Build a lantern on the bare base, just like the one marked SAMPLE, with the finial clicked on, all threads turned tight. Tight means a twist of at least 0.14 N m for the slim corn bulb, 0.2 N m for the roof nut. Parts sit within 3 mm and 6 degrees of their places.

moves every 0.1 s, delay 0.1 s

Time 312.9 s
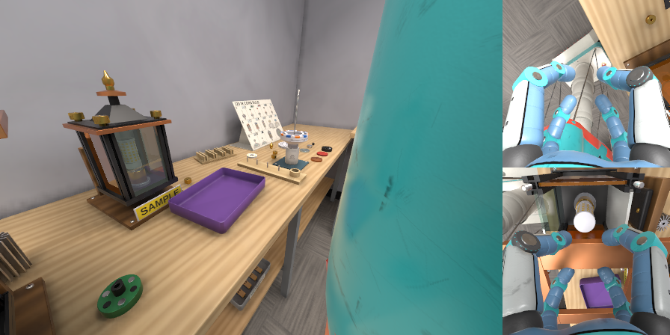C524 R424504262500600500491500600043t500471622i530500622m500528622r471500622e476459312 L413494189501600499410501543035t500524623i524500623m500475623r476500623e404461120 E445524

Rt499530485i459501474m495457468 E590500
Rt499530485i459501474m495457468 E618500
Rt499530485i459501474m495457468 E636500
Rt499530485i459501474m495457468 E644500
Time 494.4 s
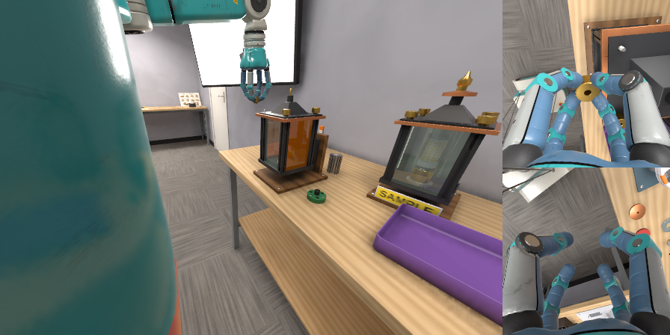C524 R585495185500600499573500432041t500473623i527500623m500527623r473500623e585449113 L509503397505599514515485598017t500515622i514500622m500485623r483500622e440461358 E557524

L515499520499462494500i460499460m499542459r540499464
L514499519499463494500i460499460m499542459r540499464
L512499516499468495500i460499460m499542459r540499464
L510498512499474496500i460499460m499542459r540499464
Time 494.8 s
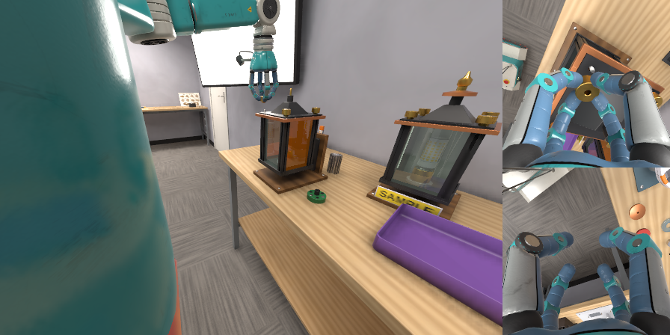C524 R585495185500600499573500432041t500473623i527500623m500527623r473500623e585449113 L514503404505599514468488594017t500515622i514500622m500485623r483500622e450464359 E557524

L505498507500484498500i460499460m499542459r540499464
L501499503i460499460m499542459r540499464
L499499500i460499460m499542459r540499464
Li460499460m499542459r540499464
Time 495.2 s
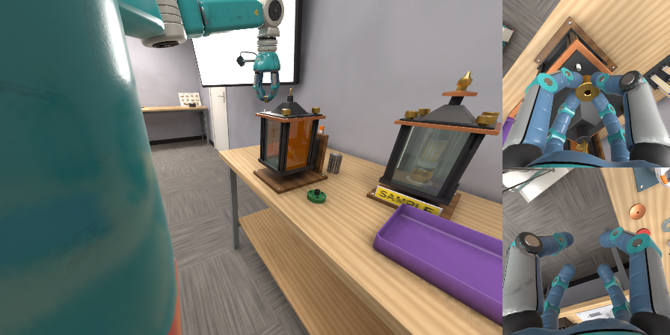C524 R585495185500600499573500432041t500473623i527500623m500527623r473500623e585449113 L516503406504599514455489589017t500515622i514500622m500485623r483500622e453464360 E557524

Li460499460m499542459r540499464
Li460499460m499542459r540499464
Li460499460m499542459r540499464
L499498500i460499460m498542459r540499464
